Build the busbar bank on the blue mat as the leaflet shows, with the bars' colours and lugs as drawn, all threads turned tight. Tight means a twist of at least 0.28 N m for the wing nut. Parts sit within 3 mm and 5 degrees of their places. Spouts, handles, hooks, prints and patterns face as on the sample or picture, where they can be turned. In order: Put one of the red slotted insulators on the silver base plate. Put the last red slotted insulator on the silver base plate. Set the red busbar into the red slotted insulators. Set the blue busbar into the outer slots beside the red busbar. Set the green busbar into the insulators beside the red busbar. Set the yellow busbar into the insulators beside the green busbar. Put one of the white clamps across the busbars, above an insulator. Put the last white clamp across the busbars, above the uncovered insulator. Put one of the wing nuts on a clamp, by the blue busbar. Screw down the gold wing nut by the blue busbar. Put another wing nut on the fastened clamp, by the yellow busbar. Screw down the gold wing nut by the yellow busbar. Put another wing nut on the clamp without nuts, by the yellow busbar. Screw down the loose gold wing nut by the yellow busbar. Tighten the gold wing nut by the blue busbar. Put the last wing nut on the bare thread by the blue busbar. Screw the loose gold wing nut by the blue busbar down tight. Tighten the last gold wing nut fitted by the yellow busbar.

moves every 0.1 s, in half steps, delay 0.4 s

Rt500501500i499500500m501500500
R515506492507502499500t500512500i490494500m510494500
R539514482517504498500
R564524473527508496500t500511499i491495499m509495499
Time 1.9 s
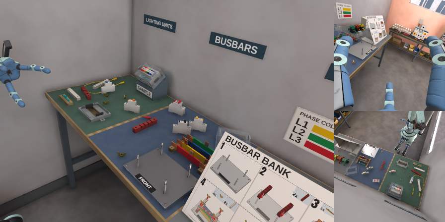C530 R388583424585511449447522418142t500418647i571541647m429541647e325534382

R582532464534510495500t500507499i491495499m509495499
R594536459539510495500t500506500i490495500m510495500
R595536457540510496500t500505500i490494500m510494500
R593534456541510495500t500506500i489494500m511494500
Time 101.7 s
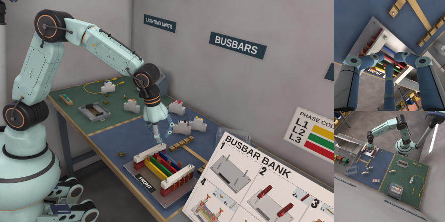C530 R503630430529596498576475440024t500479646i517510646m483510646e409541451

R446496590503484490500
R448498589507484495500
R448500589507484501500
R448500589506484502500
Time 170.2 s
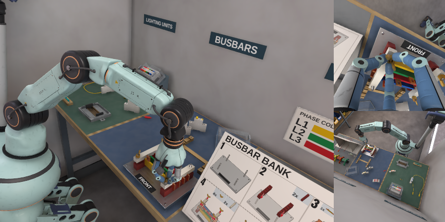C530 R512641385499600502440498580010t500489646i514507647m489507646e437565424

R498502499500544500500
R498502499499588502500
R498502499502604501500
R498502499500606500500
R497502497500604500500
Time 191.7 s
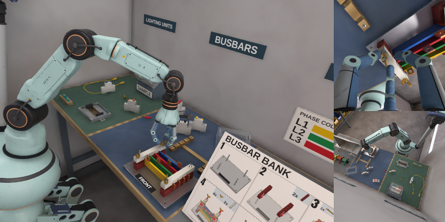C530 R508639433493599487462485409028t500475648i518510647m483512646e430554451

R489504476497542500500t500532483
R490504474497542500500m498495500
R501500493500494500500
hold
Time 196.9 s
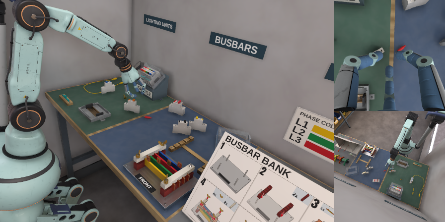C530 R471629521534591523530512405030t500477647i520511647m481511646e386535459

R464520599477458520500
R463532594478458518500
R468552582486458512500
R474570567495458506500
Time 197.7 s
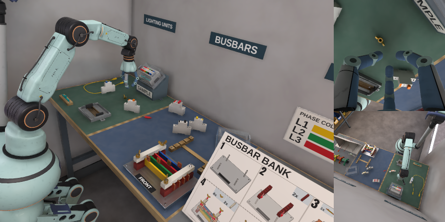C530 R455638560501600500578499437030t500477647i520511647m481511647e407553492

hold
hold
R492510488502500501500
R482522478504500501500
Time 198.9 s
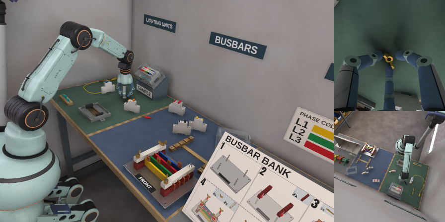C530 R449659565500600501589501454030t500477647i520511647m481511647e408558498

Rt500506500i495498500m504498500
hold
Ri495497500
Rt500507499i495497500m504497500
Rt500507499i495497500m504497500
Ri495497500m504497500
Rt500501500i499500500m505498500
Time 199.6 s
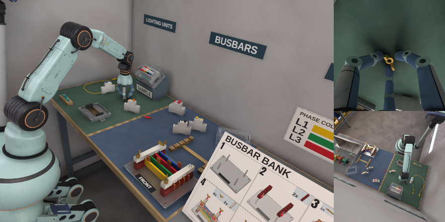C530 R449659565500600501589501454024t500480647i517510647m483510647e409559498

Rt500499500m505498500
Rm506497499
Ri499500499m506497499
Rm507497499
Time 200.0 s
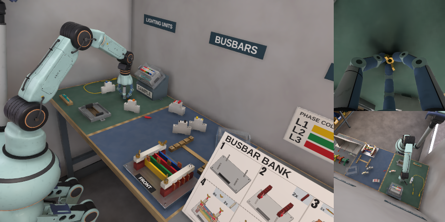C530 R449659565500600501589501454015t500486647i514508647m486507647e409559498

Rm507497499
Rm505498499
Rt500505498i492497497m508496496
Rt500509496i487494494m513493492
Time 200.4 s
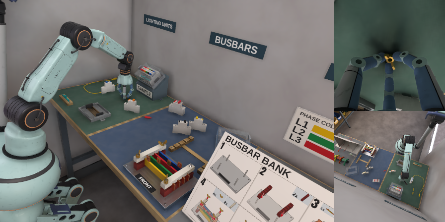C530 R449659564500600501589501454015t500485647i515508648m488506648e409559498

Rt500512494i484492491m517491489
hold
Rm514492491
Ri485492492
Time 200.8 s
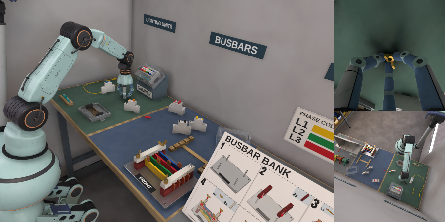C530 R449659564500600501589501454013t500485647i515508647m489506648e409559498

hold
hold
R500478503
R500452500
R503436497500496500500
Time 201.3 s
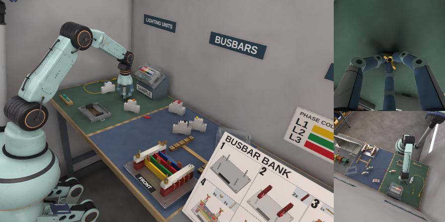C530 R449659564500600501589501454010t500487646i514507647m491505647e409559498

R503430493500492500500
R508424483500484500500
R515420471498472499500
R527430450498460493500
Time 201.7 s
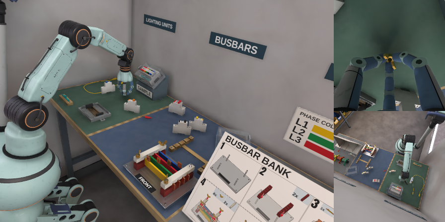C530 R449653564500600501589501454010t500487646i514507647m491505647e408557497

R538446430499452489500
R542466416498452483500
R546484411498454478500i485491492m513492493
R547492407499452473500
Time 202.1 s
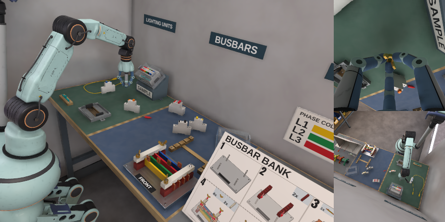C530 R452636559501600501595499470010t500487646i514507647m491505647e405552491

R548492405499452473500
R548492405497454475500
R548494408497456475500
R548496405497454475500
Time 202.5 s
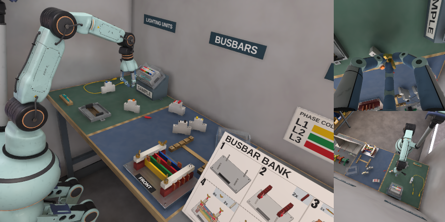C530 R462630541515599503599485506010t500487646i514507647m491505647e400544478

R548496405497454475500
R550494406493454477500
R550496406486456479500
R550498406479458481500
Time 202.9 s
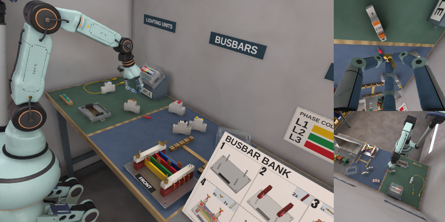C530 R473628520532594511585467540010t500487646i514507647m491505647e392537465

R550500406473460483500
R550500406469460485500
R548500408467460486500
R550500406466462485500i485490491m512492492
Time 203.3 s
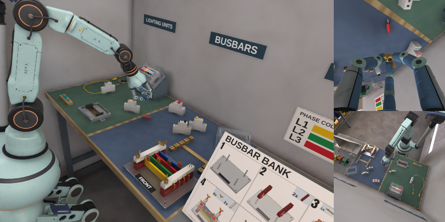C530 R484627500542589518561458567010t500486646i514507647m491505647e386535459

R550502406466462485500
R550504406469460491500
R550504406473458496500
R553504406476456504500
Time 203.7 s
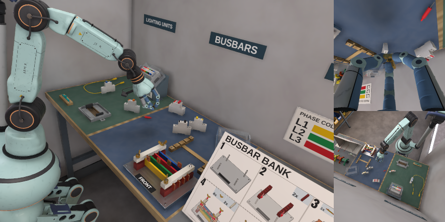C530 R495627479547587512532470590010t500486646i514507647m491505647e388535459

R553504406479454514500
R553506406481454521500
R553508406481454523500
R553508406483454525500
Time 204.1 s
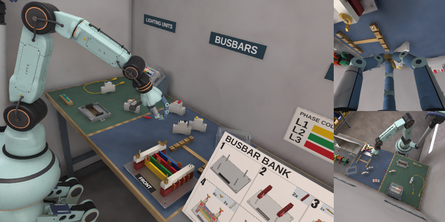C530 R506628458549587509501489599010t500486646i514506647m491505647e396537458

R551506408484454523500
R551506408484454523500
R551506408482456522500
R548508418484460520500
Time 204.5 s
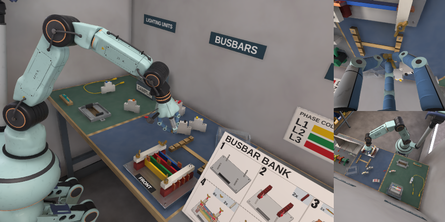C530 R518629438531595511467500594010t500486646i514506647m491505647e415544451

R541510430486464517500
R531518445489472514500
R519530467492484509500m511492493
R508530486497492503500
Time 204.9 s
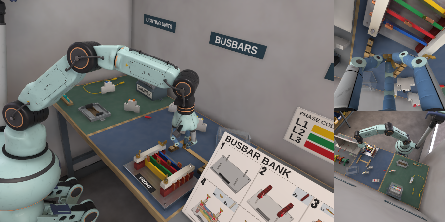C530 R529630417510599506437502577010t500486646i514506647m491505647e437561439

R504516498
hold
hold
hold
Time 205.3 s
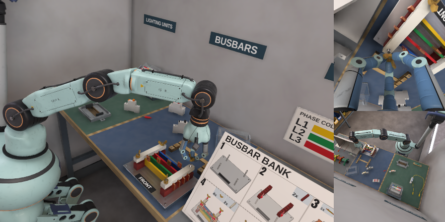C530 R534635407500600500424499564010t500486646i514506647m491505647e451582429

R500502500
R500506500502500501500
R502508501503500503500
R503510500503500503500
R503510500504500501500
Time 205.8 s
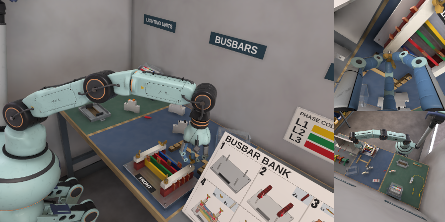C530 R534637407500600500423500564010t500486646i514506647m491504647e451583429

R500512500
R500510500500500500500
R502498501
R502492501i484491491m510493494
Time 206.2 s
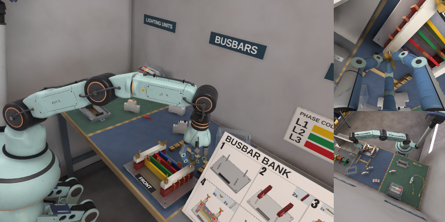C530 R535638407499600502423498564010t500486646i514506647m491504647e453585428

hold
hold
hold
hold
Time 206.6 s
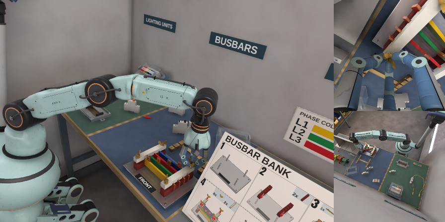C530 R535639407498600503423497564010t500486646i514506647m491504647e453586428

R502500501501500498500
R502500501504500495500
R499498502506500492500
R499502502505500494500
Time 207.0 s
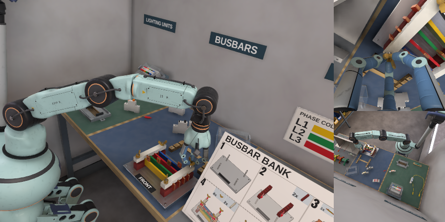C530 R535639407498600503423497564010t500486646i514507647m491505647e453586428

R502508501
R502512501
R502500501
hold
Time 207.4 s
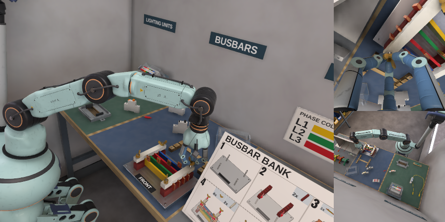C530 R534639407502600506423498564010t500486646i514506647m491504647e451583428

hold
hold
hold
hold
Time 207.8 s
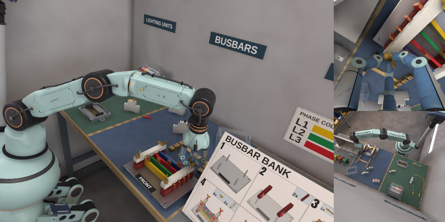C530 R535639407502600506423498564010t500486646i514507647m491504647e451582428

hold
R500500500
R500502500
R500504500
R500504500
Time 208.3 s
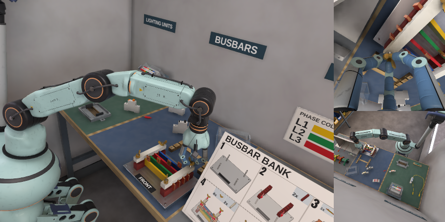C530 R535639407502600506423498564010t500486646i514507647m491504647e451582428

R500504500
R502506501
R502506501t500512494i485490490
hold
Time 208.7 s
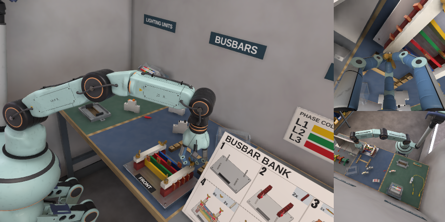C530 R535640407502600506423498564010t500486646i514506647m491504647e450581428

R502502501
hold
hold
R502500501500546500500
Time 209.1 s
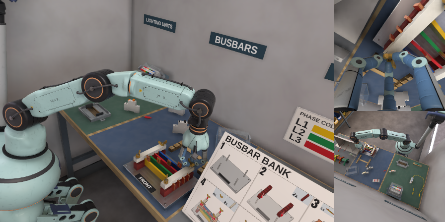C530 R534641407502600506423498564010t500486646i514507647m491504647e450581428

R503500500500594500500
R503500500498610499500
R501502498498612499500i483491490m510495494
R501502498500610497500
R501500498500612500500
